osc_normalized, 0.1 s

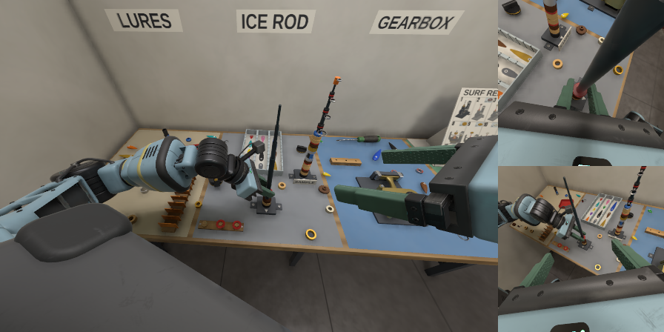R 414 -51 333, 38 68 -63, 87 -49 0, 110. L 497 114 98, 41 -55 -72, -80 -60 0, 27. Base. Head 26 46. Camera 202 35 505, 63 30 -72, 44 -90 0

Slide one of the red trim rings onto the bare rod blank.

[0.000, 0.000, 0.000, 0.000, 0.000, 0.000, -0.99, 0.001, 0.000, -0.053, 0.000, 0.000, 0.000, 0.57, 0.000, 0.000, 0.000, 0.000, 0.000]
